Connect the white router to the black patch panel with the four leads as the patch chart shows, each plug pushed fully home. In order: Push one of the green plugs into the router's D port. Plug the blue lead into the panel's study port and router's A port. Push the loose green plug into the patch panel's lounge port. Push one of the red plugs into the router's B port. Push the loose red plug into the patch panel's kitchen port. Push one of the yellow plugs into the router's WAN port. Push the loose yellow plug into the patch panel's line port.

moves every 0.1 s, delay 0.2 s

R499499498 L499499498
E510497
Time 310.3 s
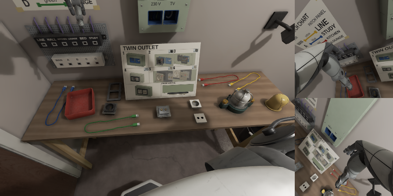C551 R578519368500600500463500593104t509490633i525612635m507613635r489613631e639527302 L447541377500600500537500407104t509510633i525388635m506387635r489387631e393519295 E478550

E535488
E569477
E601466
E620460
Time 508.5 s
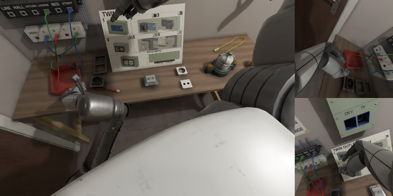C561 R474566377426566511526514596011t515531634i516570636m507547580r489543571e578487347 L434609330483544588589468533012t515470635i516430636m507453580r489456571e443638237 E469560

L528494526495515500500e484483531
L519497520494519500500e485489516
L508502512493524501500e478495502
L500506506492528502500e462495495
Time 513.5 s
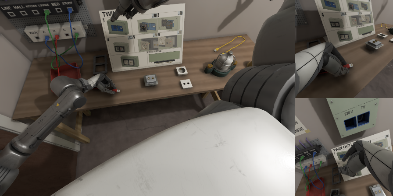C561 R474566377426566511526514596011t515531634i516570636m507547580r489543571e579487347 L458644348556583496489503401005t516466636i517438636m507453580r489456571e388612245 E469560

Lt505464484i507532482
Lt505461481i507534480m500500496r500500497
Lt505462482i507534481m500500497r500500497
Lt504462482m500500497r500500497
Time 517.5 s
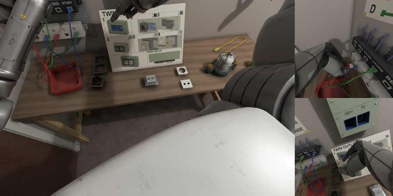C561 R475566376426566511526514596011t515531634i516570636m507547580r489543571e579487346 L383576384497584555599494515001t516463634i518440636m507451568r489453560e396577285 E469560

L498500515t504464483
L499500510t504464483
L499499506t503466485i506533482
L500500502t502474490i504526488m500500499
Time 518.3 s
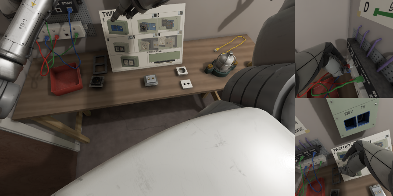C561 R475566376426566511526514596011t515531634i516570636m507547580r489543571e579487346 L379578396493583555597494522002t516463634i519439636m507451567r489453560e402570292 E469560

Lt502482494m500500501
Lt502482494
Lt502482494
Lt502482494
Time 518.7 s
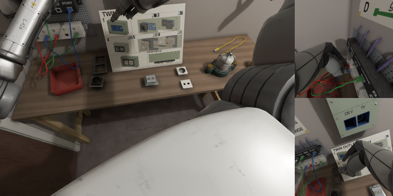C561 R475566376426566511526514596011t515531634i516570636m507547580r489543571e579487346 L379578396493583555597494522002t516464635i519439636m507451567r489453560e402570292 E469560

Lt502482494
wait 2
L499498498500499500500
L499497500499498500500
L500496501499497499500
L500496502498497499500
L500496502498497499500
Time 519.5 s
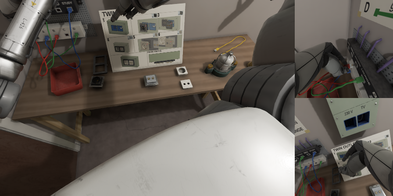C561 R475566376426566511526514596011t515531634i516570636m507547580r489543571e579487346 L379577396492583554597494523002t516464635i519439636m507451568r489453560e403570293 E469560

L500497502498498499500
L500497502499498499500
L499498501
L499498501
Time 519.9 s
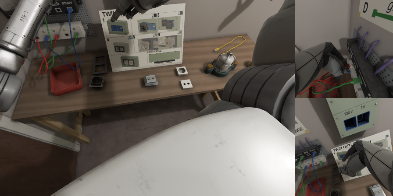C561 R475566376426566511526514596011t515531634i516570636m507547580r489543571e579487346 L379576397491585552596493527002t516464635i519439636m507451568r489453560e406566296 E469560

L499499502
L499499503
L499499503
L499499502
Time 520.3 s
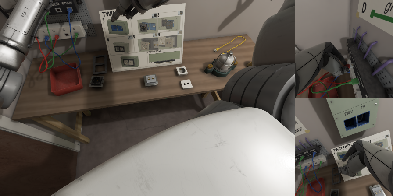C561 R475566376426566511526514596011t515531634i516570636m507547580r489543571e579487346 L379576399491585551596493528002t516464635i519439636m507451568r489453560e408564297 E469560

hold
Lt504480493i502520491
Lt505476491i503524489
Lt505473489i504527487
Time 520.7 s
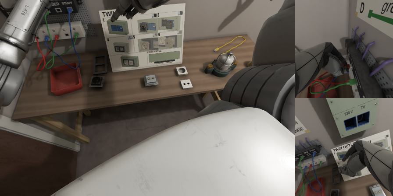C561 R475566376425566511526514596011t515531634i516570636m507547580r489543571e579487346 L379576400491585551596493528002t516464635i519439636m507451568r489453560e409562298 E469560

Lt506469487i506529485
Lt506466485i507532483
Lt507463482i508535480
Lt507463482
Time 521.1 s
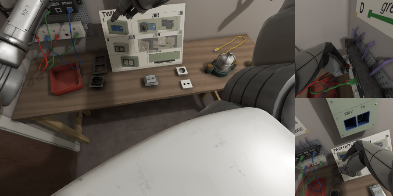C561 R475566376426566511526514596011t515531634i516570636m507547580r489543571e579487346 L379576400491585551596493528002t516464635i517440635m507451568r489453560e409562298 E469560

Lt506463483
Lt506463483
hold
Lt506463483
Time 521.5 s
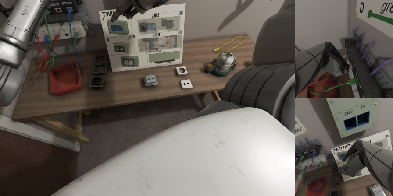C561 R475566376425566511526514596011t515531634i516570636m507547580r489543571e579487346 L379576400491585551596493528001t516463635i517440635m507451568r489453560e409562298 E469560

L500499498501501500500t506463483
L500500498503502501500t506463483
L499500498505503501500t506465484i507534481
L499500498506503501500t505471489i505528487m500500499
L499500499505503501500t505468486i506531484
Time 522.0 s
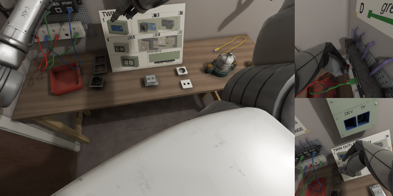C561 R475566376425566511526514596011t515531634i516570636m507547580r489543571e579487346 L379576400491584553596493527001t516463635i517440635m507451568r489453560e408564297 E469560

L499500501t506465484i507534481
L500499504t506464483i507536479
L500499505t506464483m500500501
L499499506t506464483i508535480
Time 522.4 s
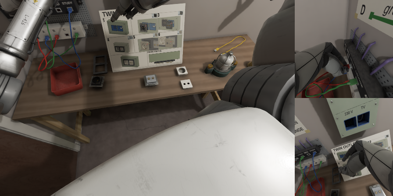C561 R475566376426566511526514596011t515531634i516570636m507547580r489543571e579487346 L378576401492581558597493523001t516463635i518440636m507451567r489453560e405568295 E469560

L499499507t506464483
L499499508t506464483
L499500509t505463482
L499500509t505462482i507535481
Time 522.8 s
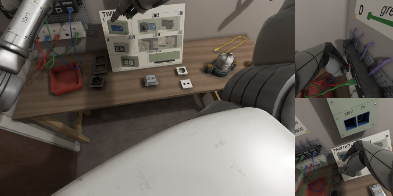C561 R475565377425566511526514596011t515531634i516570636m507547580r489543571e579487347 L378576403492581558597493523001t516463635i517440635m507451568r489453560e406566297 E469560

L499499508t505462482
Lt505462482
Lt505462482
Lt505462482
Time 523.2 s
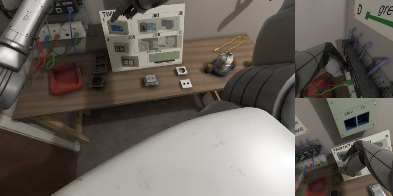C561 R474565377425566511526514596011t515531634i516570636m507547580r489543571e578487348 L378577404492581557597493523002t516463635i517440635m507451568r489453560e407565298 E469560

Lt505462482
Lt505462482
Lt505462482
Lt505462482
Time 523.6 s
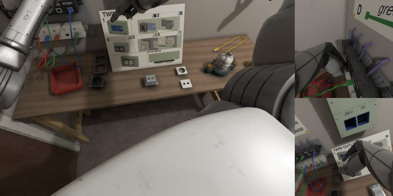C561 R474565377426566511526514596011t515531634i516570636m507547580r489543571e578487348 L378577404492581557597493523002t516464635i517440635m507451568r489453560e408565298 E469560

Lt505462482
L500499505t505462482
L500499502t505462482
L501499498t505462482
L501499495t505462482
L501499494t505463482
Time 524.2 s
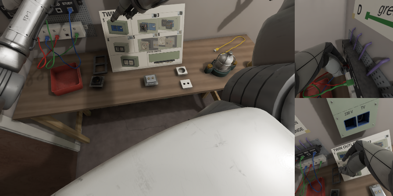C561 R474566377426566511526514596011t515531634i516570636m507547580r489543571e578487347 L378577404492581558597493523002t516463635i517440636m507451568r489453560e407565298 E469560

L501499494501500499500t505463482i507535480
Lt504466485i506532483
L501498495t505463483i507535480
L501498495500500500500t505463483i507536480e498497500
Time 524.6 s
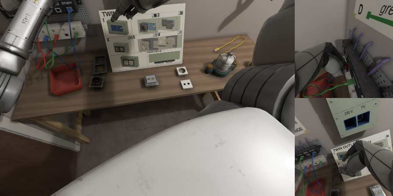C561 R475566376425566511526514595011t515531634i516570636m507547580r489543571e579487346 L378577402492581559597493523001t516463634i518439636m507451568r489453560e406567295 E469560

Lt505463483
L501498495t505463483i507535480
Lt505463482
L500498497500500500500t505463482
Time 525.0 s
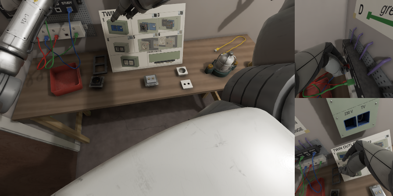C561 R475566376426566511526514596011t515531634i516570636m507547580r489543571e579486345 L378577402492581559597493523001t516463634i518440636m507451568r489453560e405567294 E469560

Lt505463482
Lt505463482
Lt505463482
Lt505463482
L500499497t505463482
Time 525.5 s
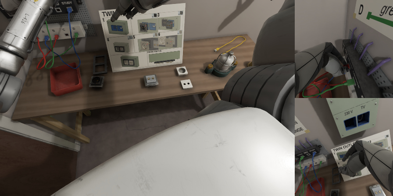C561 R475566376425566511526514596011t515531634i516570636m507547580r489543571e579486346 L378577402492580559597493523001t516463634i518440636m507451568r489453560e405566295 E469560

Lt505463482
Lt505463482
Lt505463482
Lt503477491i504522490
L501498496t500496499i500504499
L501498495t500501500i500499500
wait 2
Lt500501500i500500499
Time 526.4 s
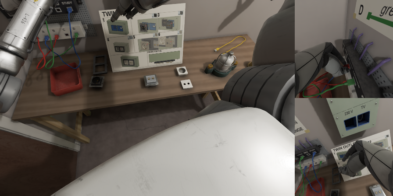C561 R475566376426566511526514596011t515531634i516570636m507547580r489543571e579487346 L378576402492580559597493523004t516465635i517438636m507451568r489453560e405566295 E469560

Lt500504499i500497499
Lt499506499i499492499m500500503r500502505
Lt499504500i499492500m499502507
Lt500501500i499495500m500503507r500501507
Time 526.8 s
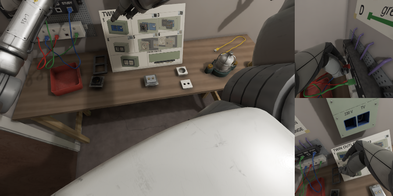C561 R475566376426566511526514596011t515531634i516570636m507547580r489543571e579487346 L378576402492581559597493523008t516467634i517436635m507451568r489453560e405567295 E469560

Li500499500m499501506r500501506
Li500501500m500499504r500501505
Lm500499504r500501504
hold
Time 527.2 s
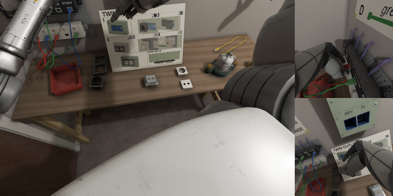C561 R475566376426566511526514596011t515531634i516570636m507547580r489543571e579487346 L378576402492581559597493523012t515470634i517429635m507454576r489456568e405567295 E469560

hold
L500497496m500500501
L501495494
L501492491
L501489486
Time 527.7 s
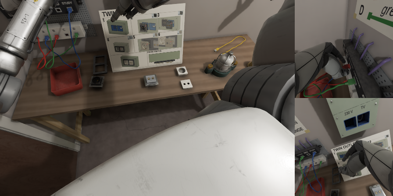C561 R475566376426566511526514596011t515531634i516570636m507547580r489543571e579487346 L379576401492581559597493523012t515469634i517430635m507453579r489456571e405567295 E469560

L502487480
L503486473
L505486467501502500500
L507488462502504500500
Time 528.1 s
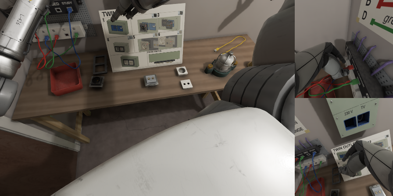C561 R475566376425566511526514596011t515531634i516570636m507547580r489543571e579487346 L379572397492580559597493523012t515469634i517430635m507453580r489456571e402568293 E469560

L508493457504507500500e477526472
L509499453507511500500e474534463
L509505451511516500500e473543452
L510511450513520500500e476549443
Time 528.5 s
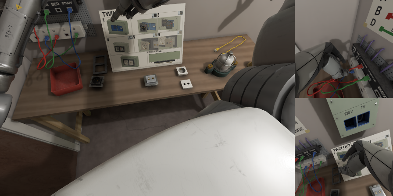C561 R475566376425566511526514596011t515531634i516570636m507547580r489543571e579487346 L382568382495578562598493517012t515469634i517430635m507453580r489456571e394577284 E469560

L511515450516523501500e478551432
L513517450517524501500e483549424
L516518452516524501500
L520519455515523500500
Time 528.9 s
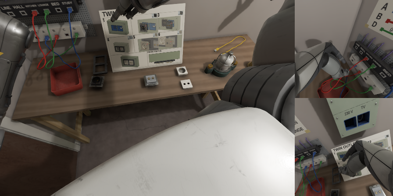C561 R475566376425566511526514596011t515531634i516570636m507547580r489543571e579487346 L387571364512566574599493490012t515469634i517430635m507453580r489456571e385596262 E469560

L525520460514520500500
L530520465513518500500e511531438
L536521470511516501500e516527447
L540522473510514500500e521525454
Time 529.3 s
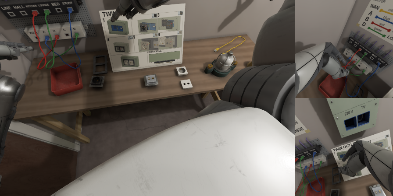C561 R475566377426566511526514596011t515531634i516570636m507547580r489543571e579487347 L396578346535550580592500460012t515469634i517430635m507453580r489456571e384613232 E469560

L543523475509512500500e526524459
L543523476508512500500
L543522477508512500500
L544522477508512500500
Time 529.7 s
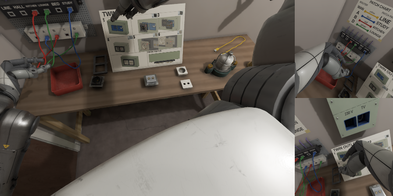C561 R475566377426566511526514596011t515531634i516570636m507547580r489543571e579487347 L412587335550539578582508443012t515469634i517430635m507453580r489456571e392623213 E469560

L544523477508512500500
L544523477508512500500
L543522478508511500500
L543522478508511500500
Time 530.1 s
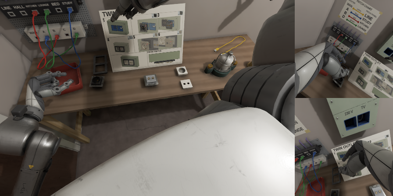C561 R474566377426566511526514596011t515531634i516570636m507547580r489543571e579487347 L430596326561531572572515432012t515469634i517430635m507453580r489456571e404630198 E469560

L543522478508512500500
L542522478508512500500
L540521479507511500500
L537520481507510500500
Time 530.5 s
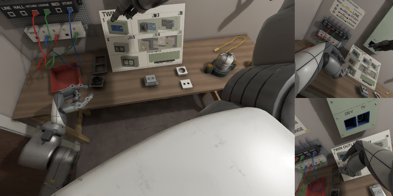C561 R474566377426566511526514596011t515531634i516570636m507547580r489543571e579487347 L448604317572524565561524424012t515469634i517430635m507453580r489456571e415633185 E469560

L532517483506509500500
L524513487504507500500
L516508491503505500500
L510505494502504501500
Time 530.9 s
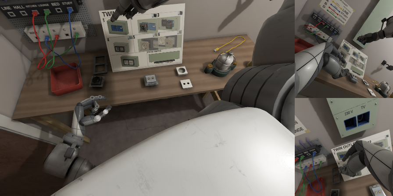C561 R474566377426566511526514596011t515531634i516570636m507547580r489543571e578487347 L464612309580518557550532420012t515469634i517430635m507453580r489456571e420633177 E469560

hold
L501501499500501500500
L500500499
hold
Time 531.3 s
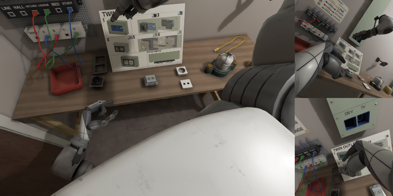C561 R474566377426566511526514596011t515531634i516570636m507547580r489543571e578487347 L469615306583517553546535418012t515469634i517430635m507453580r489456571e420632176 E469560

B500499500
B498494499
B496486498
B494477497
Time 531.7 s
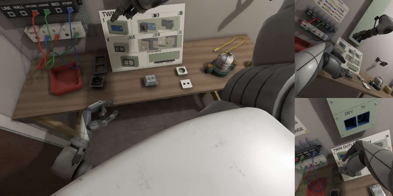C561 R474566377426566511526514596011t515531634i516570636m507547580r489543571e579487347 L469615306583517553546534418012t515469634i517430635m507453580r489456571e420632176 E469560

B492468497
B489460496
B487453495
B485448494
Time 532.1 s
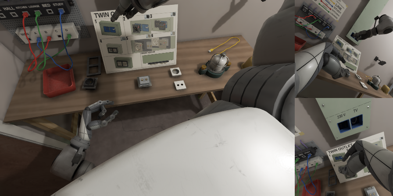C561 R475566377426566511526514596011t515531634i516570636m507547580r489543571e577487347 L470615306583517553546534418012t515469634i517430635m507453580r489456571e418632176 E469560

B484442493
B482437492
B481433492
B481430492
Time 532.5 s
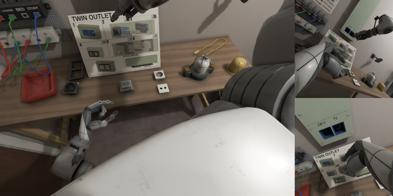C561 R474566377426566511526514596011t515531634i516570636m507547580r489543571e576487347 L469615306583517553546534418012t515469634i517430635m507453580r489456571e417632175 E469560

B480428492
B480428492
B480428492
B481430491
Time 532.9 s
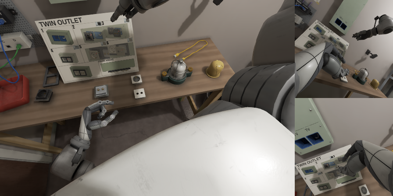C561 R474566377426566511526514596011t515531634i516570636m507547580r489543571e574487346 L469615306583517553546534418012t515469634i517430635m507453580r489456571e416632175 E469560

B481433492
B482437493
B484441493
B485447493
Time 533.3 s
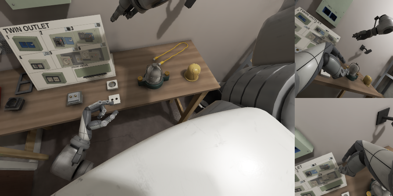C561 R474566377425566511526514596011t515531634i516570636m507547580r489543571e574487346 L469615306583517553546534418012t515469634i517430635m507453580r489456571e416632175 E469560

B487453494
B489460496
B492468497
B494477497
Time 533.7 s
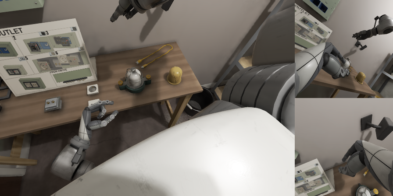C561 R474566377425566511526514596011t515531634i516570636m507547580r489543571e575487346 L469615306583517553546534418012t515469634i517430635m507453580r489456571e417632175 E469560

B496486498
B498494499
hold
hold
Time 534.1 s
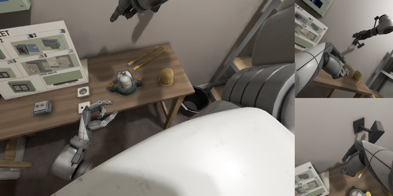C561 R474566377425566511526514596011t515531634i516570636m507547580r489543571e577487347 L468615306583517553546534418012t515469634i517430635m507453580r489456571e418632176 E469560

hold
hold
hold
hold
